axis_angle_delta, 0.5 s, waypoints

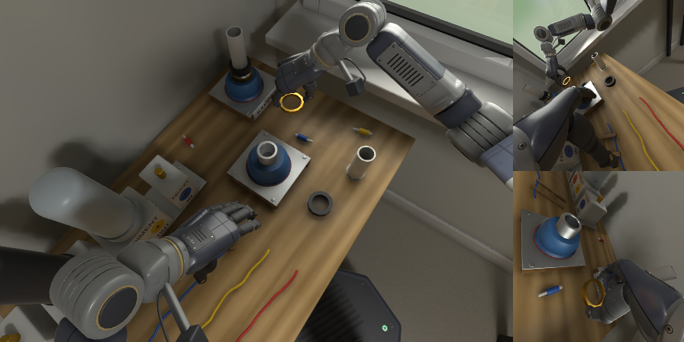R 580 -154 92, 15 -4 -99, 35 94 1, 36, tips 15 12 124, 16 80 126, 7 44 63, -10 41 57, -21 41 52. L 330 136 152, -3 -3 -100, -29 96 -2, 96, tips 15 19 119, 21 -113 120, 4 -113 121, -12 -114 118, -28 -111 98. Base. Camera 226 90 654, 38 -13 -91, -49 -87 -9

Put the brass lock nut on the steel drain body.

right position: -6.8 8.6 5.4; rotation: 0.50 0.61 -0.61 0.5; gripper: 2.1; thumb: 0.1 1.3 -0.1; index: 0.1 -1.2 -0.1; middle: 0.0 0.1 0.0; ring: -0.1 0.1 0.0; little: 0.0 0.0 0.0
left position: 0.1 0.0 0.0; thumb: 0.0 0.1 0.0; index: 0.0 0.0 0.0; middle: 0.0 0.0 0.0; little: 0.0 0.1 0.0
base: 0.0 0.0 0.0
